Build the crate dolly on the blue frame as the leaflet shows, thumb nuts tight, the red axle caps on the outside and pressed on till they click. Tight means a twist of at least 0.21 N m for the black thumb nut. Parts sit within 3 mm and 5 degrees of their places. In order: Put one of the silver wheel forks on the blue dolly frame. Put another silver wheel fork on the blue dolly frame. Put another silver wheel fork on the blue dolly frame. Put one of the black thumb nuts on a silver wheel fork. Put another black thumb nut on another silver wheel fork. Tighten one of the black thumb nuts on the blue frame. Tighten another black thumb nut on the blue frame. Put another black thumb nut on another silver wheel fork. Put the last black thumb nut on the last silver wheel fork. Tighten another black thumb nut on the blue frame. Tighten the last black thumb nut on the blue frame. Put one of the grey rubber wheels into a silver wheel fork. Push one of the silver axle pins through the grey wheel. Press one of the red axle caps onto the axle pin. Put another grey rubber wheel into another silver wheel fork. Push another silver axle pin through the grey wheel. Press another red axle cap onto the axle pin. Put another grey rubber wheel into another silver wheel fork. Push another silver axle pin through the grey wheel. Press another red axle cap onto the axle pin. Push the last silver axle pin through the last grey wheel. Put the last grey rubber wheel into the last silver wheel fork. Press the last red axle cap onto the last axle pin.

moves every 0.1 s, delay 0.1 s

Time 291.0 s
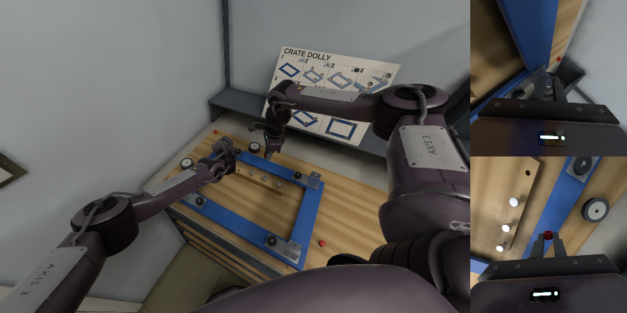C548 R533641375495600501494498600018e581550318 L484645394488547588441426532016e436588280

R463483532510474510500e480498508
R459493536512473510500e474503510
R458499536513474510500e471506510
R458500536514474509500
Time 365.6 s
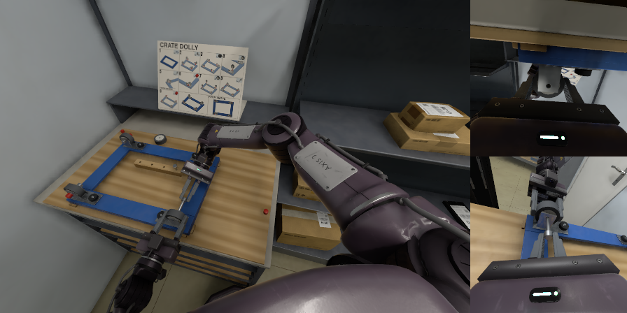C548 R453645325459546421412459523016e529569322 L450644311525507597403500525058e380593223

R501499497
hold
hold
R501499497
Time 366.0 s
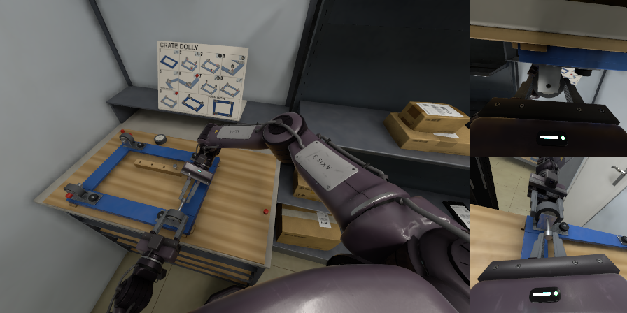C548 R453645324459546421412459523016e529569322 L450644311525507597403500525058e380593223

R501499496
R501499496
R501499496
hold
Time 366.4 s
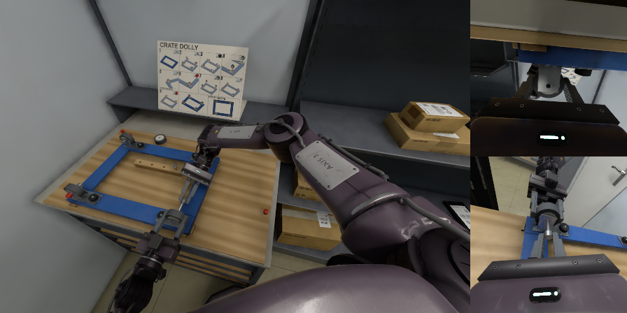C548 R453645323459546421412459523016e530569322 L450644311525507597403500525058e380593223

hold
hold
R500499496
R500498493
R500498492
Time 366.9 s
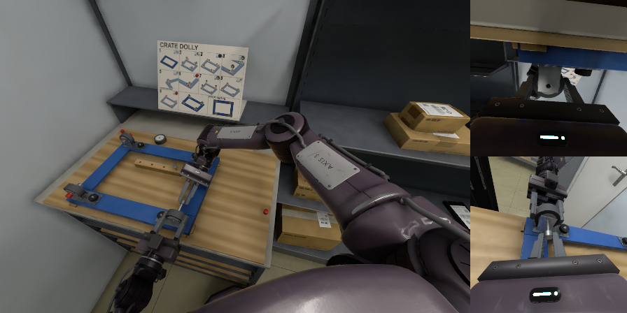C548 R452645322459546421412459523016e530569322 L450644311525507597403500525058e380593223

R500499493
R500499493
R500499494
R501499494
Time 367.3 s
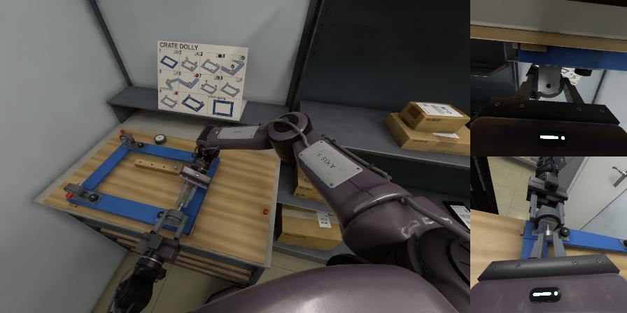C548 R452645319459546421412459523016e532569322 L450644311525507597403500525058e380593223

R501499494
R500499495
R500499496
R501499497
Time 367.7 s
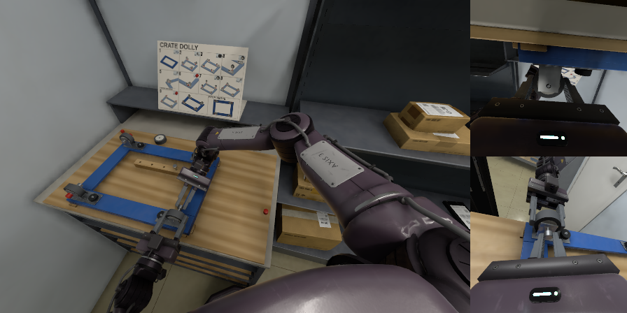C548 R451645317459546421412459523016e533569323 L450644311525507597403500525058e380593223

hold
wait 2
R501499497
R500499494
R500499494
